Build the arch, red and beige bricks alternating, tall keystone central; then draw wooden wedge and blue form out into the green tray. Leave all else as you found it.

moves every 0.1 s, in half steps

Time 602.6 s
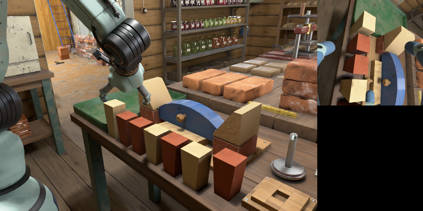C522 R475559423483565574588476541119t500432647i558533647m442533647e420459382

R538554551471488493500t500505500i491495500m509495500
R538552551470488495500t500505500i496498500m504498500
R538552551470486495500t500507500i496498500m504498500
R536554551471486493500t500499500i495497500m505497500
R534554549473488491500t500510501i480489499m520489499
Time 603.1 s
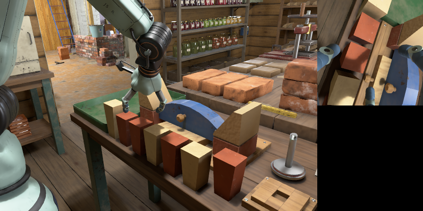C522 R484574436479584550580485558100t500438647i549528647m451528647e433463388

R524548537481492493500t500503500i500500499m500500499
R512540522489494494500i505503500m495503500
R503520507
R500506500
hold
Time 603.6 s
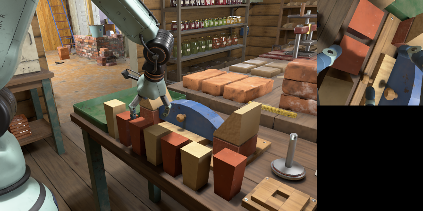C522 R487581440480588543577487562099t500442647i550529647m450529647e439467393

hold
Rt500491501i483490500m517490500
hold
Rt500491500i484491499m516491499
Rt500491499i490494499m510494499
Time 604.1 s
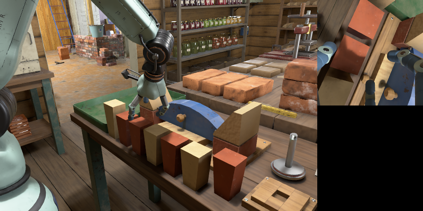C522 R487581440480588543577487562080t500432648i533519647m467519647e439466393

Rt500491500
Rt500492499
Rt500494499i498499500m502499500
hold
hold
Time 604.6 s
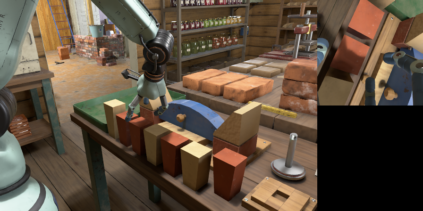C522 R487581440480588543577487562080t500421646i528516646m472516646e439466393

R500520500498502500500
R500542498
R498556498
R499562496
R498558498
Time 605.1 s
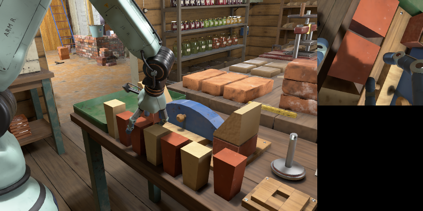C522 R487594440480588543578487562080t500420646i528516646m472516646e446470395

R498546498
R498524498
R498508500
hold
R500500500
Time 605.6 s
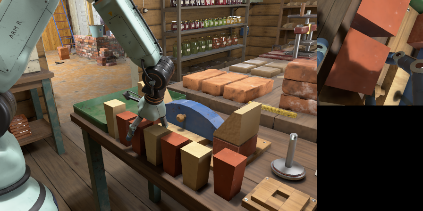C522 R486599440481588543578487562080t500420646i528516646m472516646e450473397

Rt500509500i491495500m509495500
Rt500522504i492495502m508495502
Rt500523503i491495501m509495501
Rt500521500i491495499m509495499
Rt500516498i493496499m507496499
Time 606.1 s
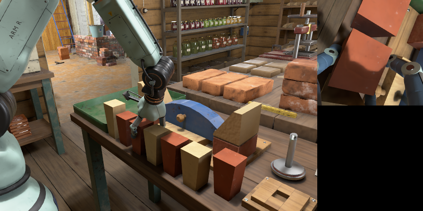C522 R486599439481588543578487562050t500442649i518512648m483511648e450473397

Rt500519497i493495498m506496498
Rt500523496i490490497m509491497
Rt500528495i489487495m511487495
Rt500532494m510484494
Rt500532494m510483494
Rm509483494
hold
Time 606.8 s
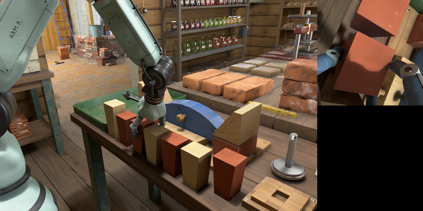C522 R486599439481588543578487562048t500447647i516514649m484514649e450473397

hold
R502484500
R502464502
R506438509496500497500
R513416519493500495500
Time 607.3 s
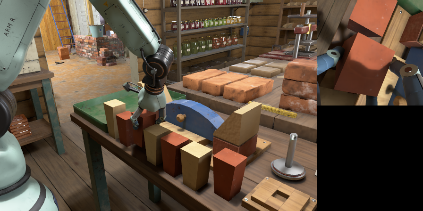C522 R487590441482589541578487562048t500447647i515515649m483514650e445470396

R519404532489500492500
R522406547486500487500
R524418561482500485500
R521426575478500484500
R513444588479500482500
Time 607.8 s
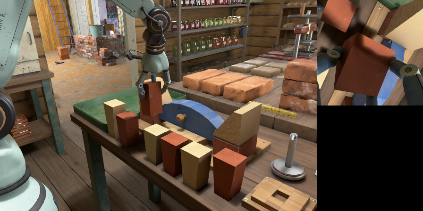C522 R494568457496596526575486564048t500448647i515515649m483514650e434465396

R509460599479500480500
R506480605481500482500
R508494605480500484500
R513502598484500485500
R519504591488500488500
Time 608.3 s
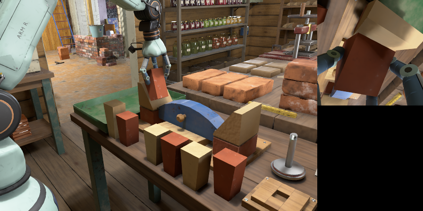C522 R497565485511599508573486567048t500448647i515515649m483514650e438474413

R519506562493500493500
R520508538497500495500
R511502516
R503498505
hold
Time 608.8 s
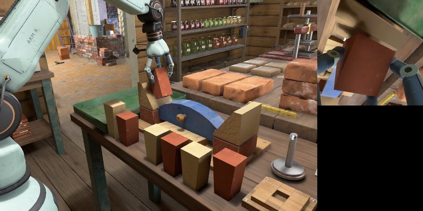C522 R500567492514599506572485568048t500448647i515515649m483514650e441481421

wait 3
R498494498
hold
R498496498
hold
hold
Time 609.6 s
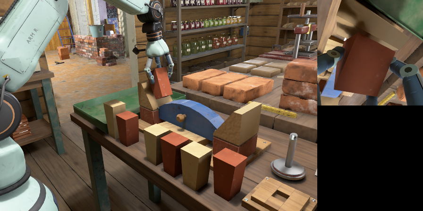C522 R500567492514599506572485568048t500448647i515515649m483514650e441481421

R500508498501500496500
R501520496501498492500
R499522494499498492500
R499520496501498494500
R498516498501500496500
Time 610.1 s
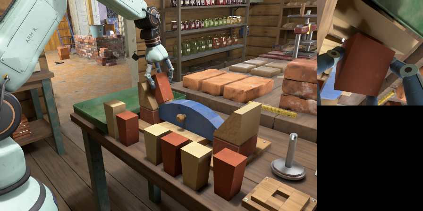C522 R500572491520598508570480568048t500448647i515515649m483514650e440480420

R500510500
R498504500
hold
hold
Rt500486500i510506500m489506500
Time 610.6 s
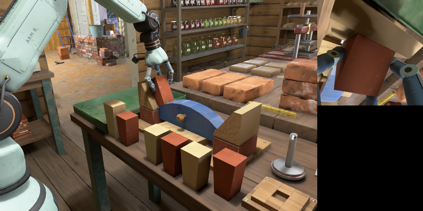C522 R500574491521598508570480568048t500447647i515515649m483514650e440480421

Rt500484499i509505499m490506499
Rt500479497i508505498
R500504500t500486498i508504499m490505499
Rt500494501i505499500m494501499
Rt500498502i503497500m497499499
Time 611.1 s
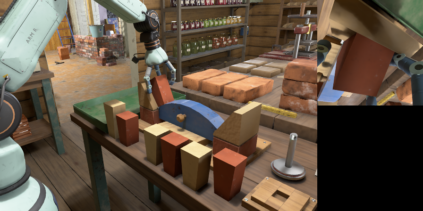C522 R500574491521598508570480568080t500425646i526520648m470520648e440480421

Rt500496501i502495499m499498499
Rt500495499i502493498m500498499
Rt500496499i502493498
Ri503494499
Ri503496500
Ri503498502
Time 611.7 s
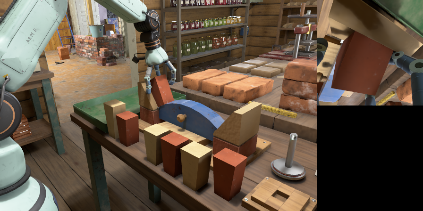C522 R500574491521598508571480568081t500420646i527514646m470518647e440480421

R498498502i503500503
R494482511i503502503
R493462519i502503502
R494438509i500504500
R498424489498498498500i498502498
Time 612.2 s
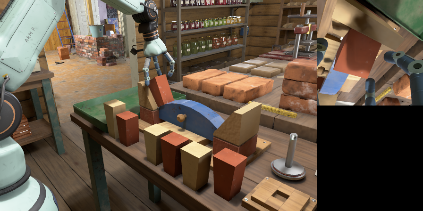C522 R499564493521598507570480568083t500420646i529518649m470518647e439479420

R514436456496500497500i498499498
R534458425494500497500
R542480410492500497500
R543492404491502494500i500499499
R539502405491502494500
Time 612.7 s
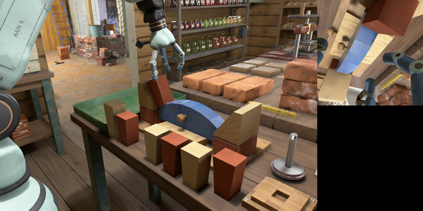C522 R509556471525597502570481569082t500420646i527516647m470518647e437472410

R537510407491500494500
R537518405491500494500
R537522403489502494500
R537524407489502492500
R537528407489502492500
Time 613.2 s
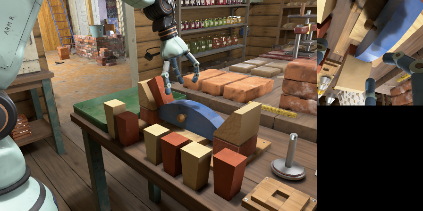C522 R520561445531595493569483570082t500420646i527516646m470518647e437468401

R537530407489502494500
R538528411491500494500
R538528409491500494500
R541528408489502492500
R542526410489502492500
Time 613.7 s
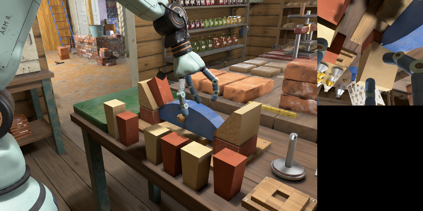C522 R531569419536592485569485571082t500420646i527516646m470518647e440468397

R544526410491502494500
R544526412491502494500
R546526411491500494500
R546526413493500495500
R541528418495502495500
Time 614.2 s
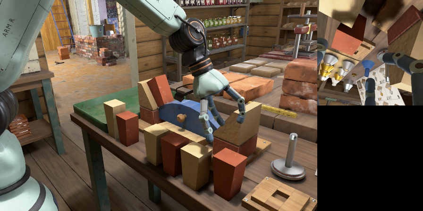C522 R544577395540589479569487572082t500420646i527516646m470518647e448471393

R530530436494502497500
R516530458496500497500
R507518481
hold
hold
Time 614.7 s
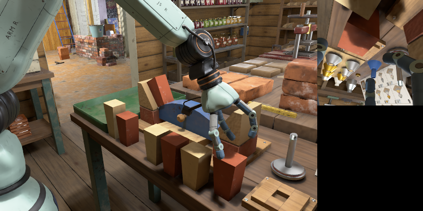C522 R547582387541588477568487572082t500420646i527516646m470518647e453473390

hold
hold
Rm503498499
hold
hold
Rm501499500
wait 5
R496520499
R494542499
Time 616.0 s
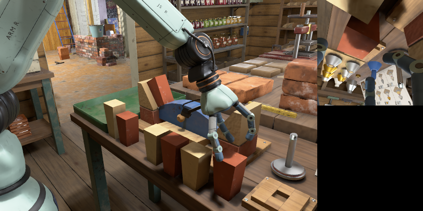C522 R547583387541588477569487572079t500420646i527516646m472516646e454474391

R496558497
R496564497
R496558497
R498544500
R498524500
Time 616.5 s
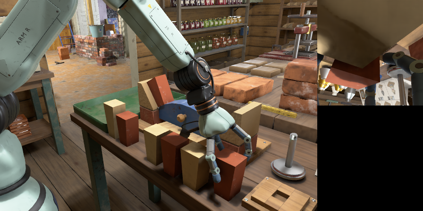C522 R546599387541588477568487572079t500420646i527516646m472516646e461480392

R500508500
hold
hold
Rt500510501i491495500m509495500
Rt500523504i492495502m508495502
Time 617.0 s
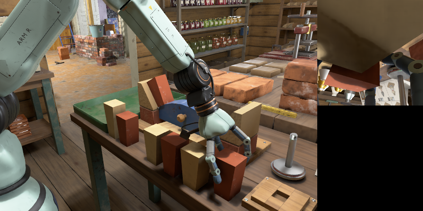C522 R546599387541588477568487572069t500426647i523514647m476514647e461480393

Rt500523503i491495501m509495501
Rt500520500i491495499m509495499
Rt500517498m507496499
Rt500520497i494496498m507495498
Rt500524497i492492498m509491497
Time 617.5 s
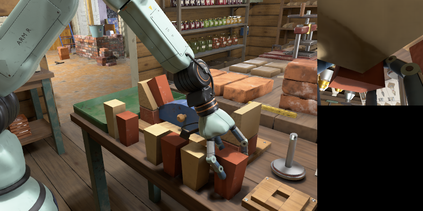C522 R546599387541588477568487572049t500445647i516513648m484513648e461480392

Rt500529495i490487495m512487494
Rt500532494i490483494m511484493
Rt500532494i489481492
Rt500532494
hold
R500496500500500502500
R500484500
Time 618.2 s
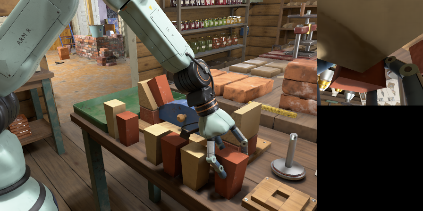C522 R546599387541588477568487572047t500446647i516513649m484514649e461480392

R500464500
R502438502502500500500
R506418503504500503500
R508404503507500507500
R511398508510500510500
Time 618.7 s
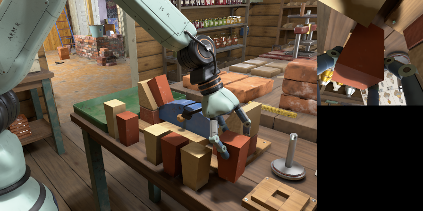C522 R547582387538590480569486571042t500447647i513512648m490513647e454474390

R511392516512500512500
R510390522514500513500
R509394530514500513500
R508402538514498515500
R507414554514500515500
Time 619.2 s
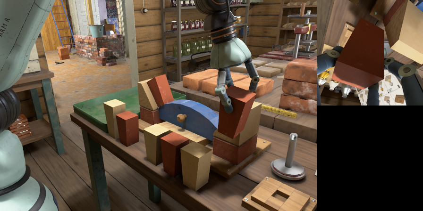C522 R549555395527596492570486570042t500447647i513512648m491513647e450471387

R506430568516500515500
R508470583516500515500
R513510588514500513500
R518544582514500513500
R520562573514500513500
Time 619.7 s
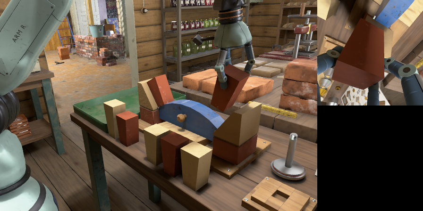C522 R552551417514599506573486567042t500447647i512512648m491513647e459478392

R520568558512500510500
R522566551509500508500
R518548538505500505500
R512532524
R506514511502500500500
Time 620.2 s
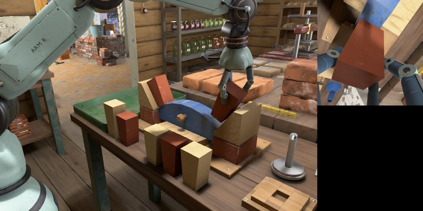C522 R557567430507599512574486566042t500447647i512512648m491513647e470490397

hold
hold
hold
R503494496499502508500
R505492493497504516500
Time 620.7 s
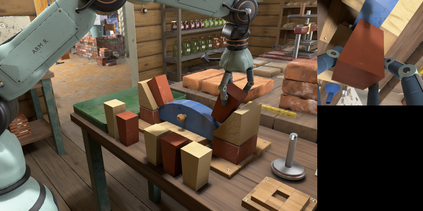C522 R557567430506599513574487566042t500447647i512512648m491513647e471492397

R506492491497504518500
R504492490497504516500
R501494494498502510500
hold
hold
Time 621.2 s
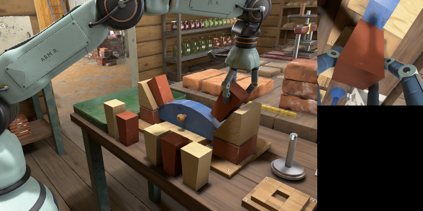C522 R558567429495599511577497564042t500447647i512512648m491513647e478500397

hold
hold
R498508502500500502500
R497522504
R497526504
R498518502
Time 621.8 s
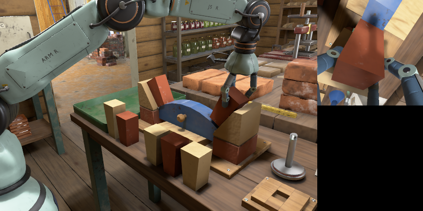C522 R558570429495599510577497564042t500447647i512512648m491513647e478501398

R498512500
R498508498
R500502498
R500498500500502502500
hold
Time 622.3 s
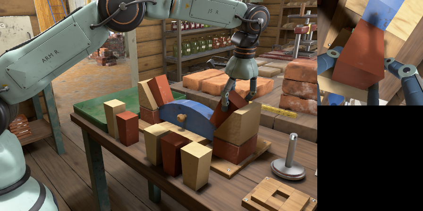C522 R558574429495599510577497564042t500447647i512512648m491513647e478502398

hold
Rt500490500i505500500m493502500
Rt500487500i508505499m492505499
Rt500484499m492505499
Rt500488499i508506498m492505498
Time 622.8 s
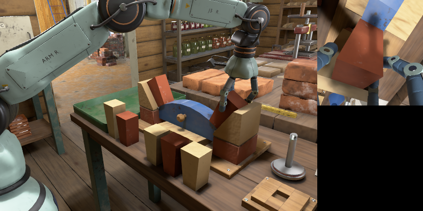C522 R558573429494599510577498564062t500432647i519516647m483517646e478502398

R500504500t500492500i509503500m488504501
R500504500t500494500i507500500m490500501
Rt500494500m487499503
R500504498500500500500t500493499m482498503
Rm478497503
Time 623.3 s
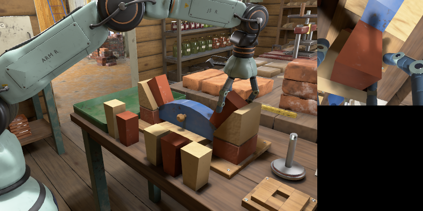C522 R557573430495599510577497564077t500421646i527517647m476518646e478501398

Rt500498500m475497502
R503504492m475497501
hold
R506500489
R517486485m481500500
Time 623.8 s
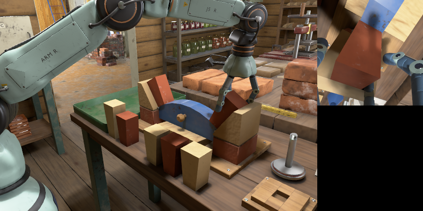C522 R557572430495599510576497565081t500420647i527517647m469514647e478501398

R524468478500502502500m486502500
R521448459498502500500m490507500
R508438441499502496500m496510501
R478452431497500491500m509503500
R450480426494498489500i501499500m511497499
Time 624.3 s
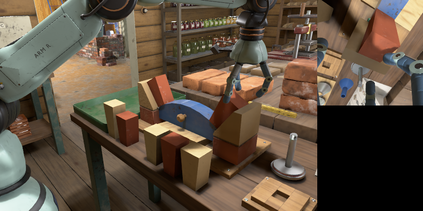C522 R558560416500600509576495564085t500420647i527517647m465521648e475495393

R432504427492496486500
R422522434491496484500m505496499
R417538443491498482500
R418552457491498484500
R422566468490498486500
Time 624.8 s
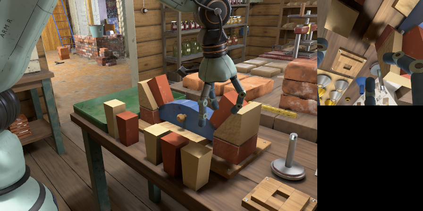C522 R537569400516599501573487567080t500420647i527516647m472516646e451471388

R429572477492498488500
R450562483495498493500
R470550489496500497500
R487530494498500500500
R496510499
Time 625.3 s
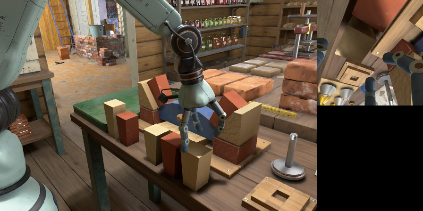C522 R528582396521598498571486569080t500420647i527516647m472516646e445468388

hold
R500500500
R500502500
R500518498
R498538498
R496554497
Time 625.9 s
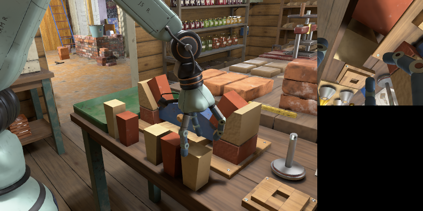C522 R527586396521598498571486569080t500420647i527516647m472516646e448470388

R496562497
R498558498
R498546498
R498526500
hold
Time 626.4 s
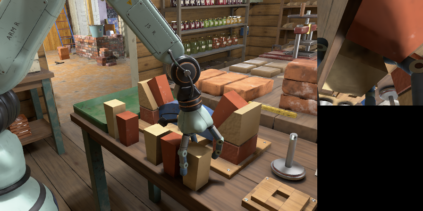C522 R527599395521598498571486569080t500420647i527516647m472516646e455474390

hold
hold
Rt500513501i491495501m509495501
Rt500520503
Rt500520502i490494500m509494501
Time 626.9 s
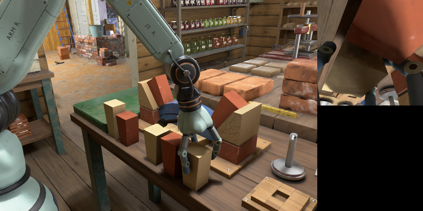C522 R526599395521598498571486569059t500436649i521512648m479512648e455474390

Rt500519500i491495499m509495499
Rt500517498
R502500500t500520498i495497499m506497499
Rt500524497i493493497m508493497
Rt500528495i490488494m511488495
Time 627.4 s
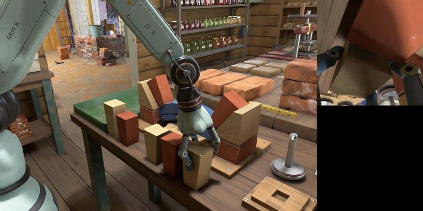C522 R526600395521598498571486569048t500446647i516514649m484514648e455474390

Rt500532494i488483491m512484493
Rt500532494i488482491m511484493
Ri488482492
hold
R500498500
R500484500
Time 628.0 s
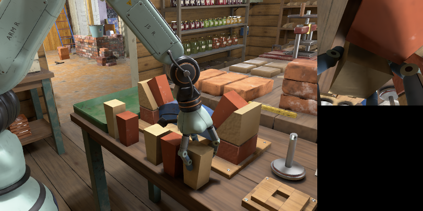C522 R526599395521598498571486569047t500447647i516514649m485514649e455474390

R502468500502500500500
R508444501
R517420505502500502500
R529408511505500505500
R535406518509500508500
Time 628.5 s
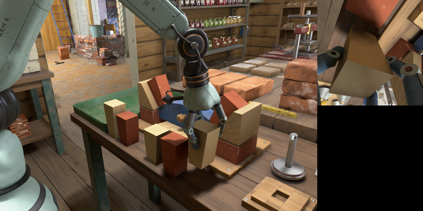C522 R531581397518598502572485568047t500447647i516514649m485514649e449470388

R533410530508500510500
R525414545510500510500
R512424559510498510500
R502432571512498510500
R494448580512500512500
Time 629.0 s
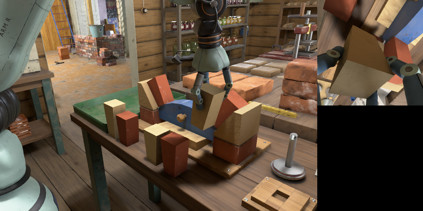C522 R535561413509599512573485567047t500447647i516514649m485514649e449470389

R495460588512500512500
R511478589510500510500
R529492586510500510500
R548506571511500508500
R558514553509500506500
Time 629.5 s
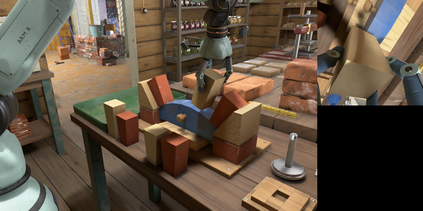C522 R542559436500598521575486565047t500447647i516514649m485514649e459479396

R545518532
R529516519502500502500
R514508511
hold
hold
